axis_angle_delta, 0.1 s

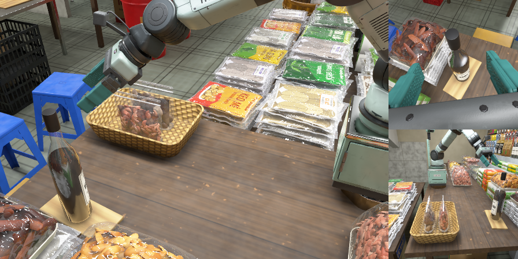R 377 -656 383, 42 -66 -63, -85 -53 0, 94. Camera 874 -191 757, -74 -33 -59, -40 91 0

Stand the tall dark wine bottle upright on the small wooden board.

position: -0.5 0.6 0.9; rotation: 0.53 0.82 -0.21 0.3
